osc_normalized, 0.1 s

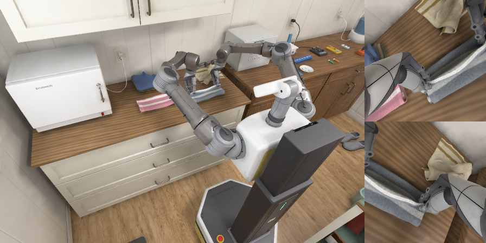R 667 -125 502, -49 0 -87, 87 0 -49, 1, tips 16 36 136, 26 53 135, 6 54 137, -11 51 132. L 656 65 501, -49 -1 -87, -87 0 49, 0, tips 16 -37 136, 25 -53 135, 6 -53 136, -11 -51 132. Base. Camera -358 633 1375, 63 -31 -71, -42 -91 3

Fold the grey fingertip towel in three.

[0.012, 0.001, -0.015, 0.000, 0.000, 0.000, 1.00, 0.000, 0.000, 0.000, 0.000, 0.000, 0.000, 0.000, 0.000, 0.000, 0.000, 0.000, 0.000, 0.011, 0.001, -0.017, 0.007, 0.006, 0.000, 1.00, 0.000, 0.000, 0.000, 0.000, 0.000, 0.000, 0.000, 0.000, 0.000, 0.000, 0.000, 0.000, 0.000, 0.000, 0.000]
